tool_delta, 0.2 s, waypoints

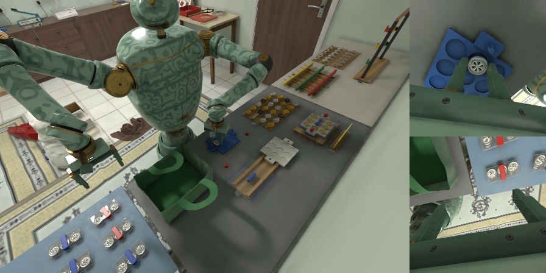R -367 526 343, 0 100 0, -73 0 -68, 110. L 21 713 634, 0 100 0, -89 0 45, 33. Base. Camera 741, -4 73 68, 100 6 0

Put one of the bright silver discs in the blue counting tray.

R500500500 L500499512500500500497 B500500500
